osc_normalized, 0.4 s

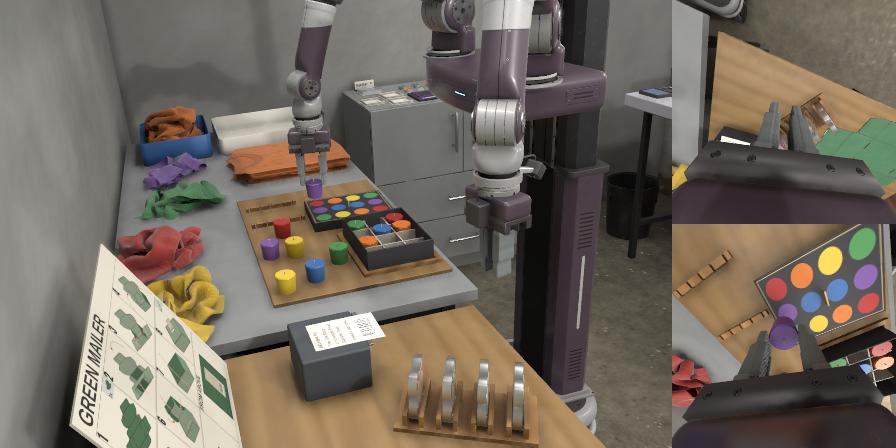R 459 -88 117, 0 -1 -100, -95 31 0, 39. L 314 543 159, 0 1 -100, -20 98 1, 16. Base. Camera 746 1337 634, -21 -89 -40, -96 26 -8

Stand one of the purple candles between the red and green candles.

[-0.324, 0.479, -0.003, -0.009, -0.004, 0.288, 0.37, 0.000, 0.000, 0.000, 0.000, 0.000, 0.000, 0.65, 0.000, 0.000, 0.000]
